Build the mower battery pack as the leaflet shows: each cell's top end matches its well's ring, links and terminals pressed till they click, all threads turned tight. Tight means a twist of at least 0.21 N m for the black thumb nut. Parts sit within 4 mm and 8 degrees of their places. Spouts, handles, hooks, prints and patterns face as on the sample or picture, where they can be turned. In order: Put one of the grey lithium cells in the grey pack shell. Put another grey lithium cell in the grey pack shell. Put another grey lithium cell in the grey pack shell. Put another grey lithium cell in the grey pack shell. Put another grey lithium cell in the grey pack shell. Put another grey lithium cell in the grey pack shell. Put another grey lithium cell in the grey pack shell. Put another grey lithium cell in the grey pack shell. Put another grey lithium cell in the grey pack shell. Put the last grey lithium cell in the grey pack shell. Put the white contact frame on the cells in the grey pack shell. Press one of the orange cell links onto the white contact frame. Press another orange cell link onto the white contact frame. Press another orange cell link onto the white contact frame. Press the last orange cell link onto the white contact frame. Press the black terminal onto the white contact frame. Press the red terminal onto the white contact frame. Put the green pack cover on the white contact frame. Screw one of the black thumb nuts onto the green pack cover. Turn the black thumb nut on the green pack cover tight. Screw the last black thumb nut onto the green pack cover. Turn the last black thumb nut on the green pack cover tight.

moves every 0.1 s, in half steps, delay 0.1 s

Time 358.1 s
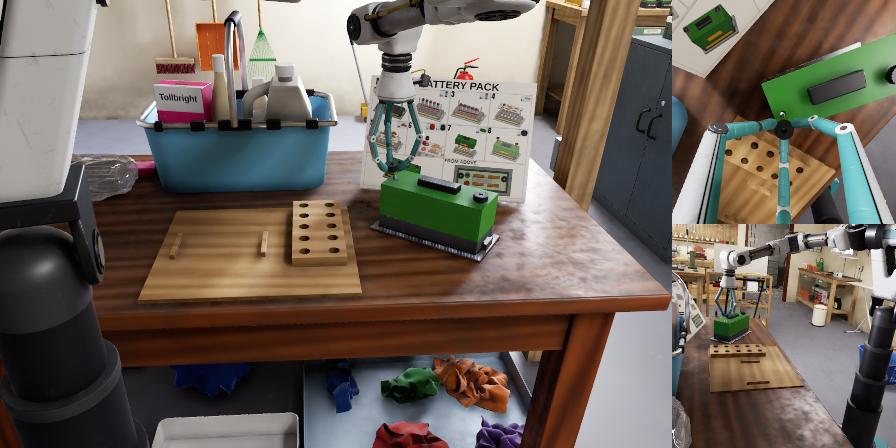C528 R530607522501600500510500400024t500482698i516509699m484509699e549507434

R498494496
hold
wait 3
R502502504499500502500
R507506509
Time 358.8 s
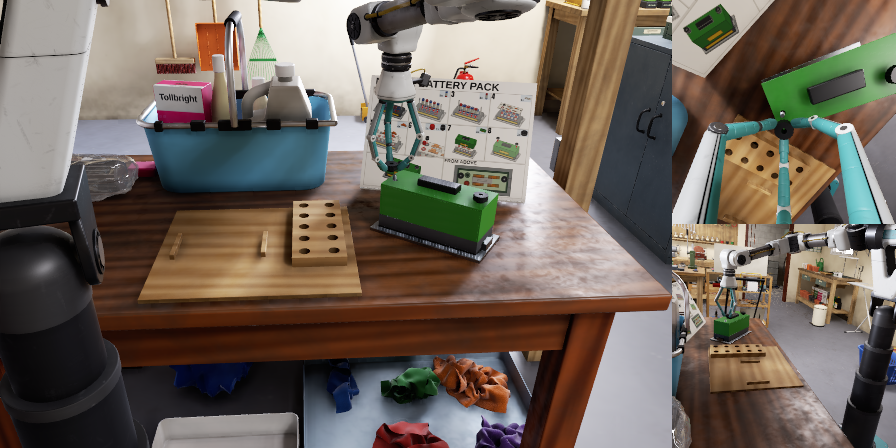C528 R530607522501600500510500400024t500482698i516509699m484509699e549507434

R511510513499498502500
R511510513
R508506510
hold
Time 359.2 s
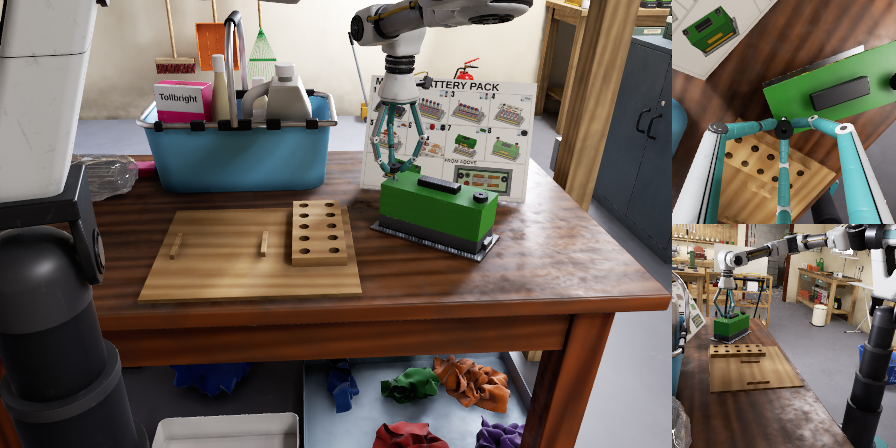C528 R532609524500600500511500401024t500482698i516509699m484509699e547509436

Rt500511497m518491493
hold
hold
R498500496
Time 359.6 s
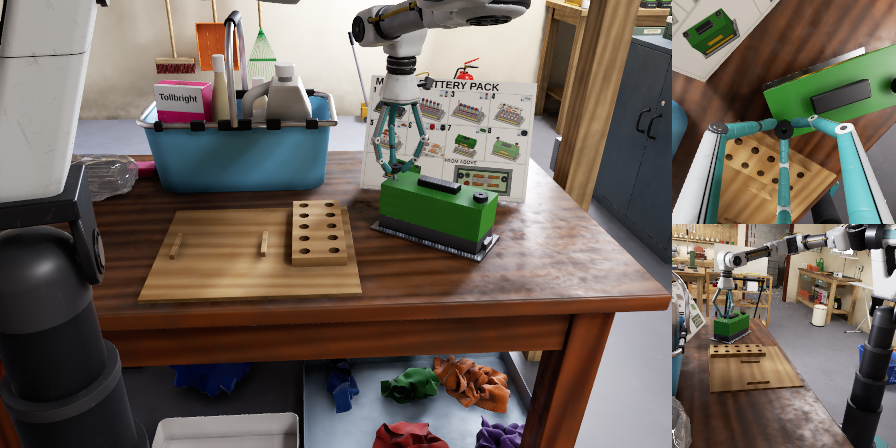C528 R533609524500600500511500401024t500482699i516509699m484509699e547509437

R498504496
R498508496
R498510496
R498510496
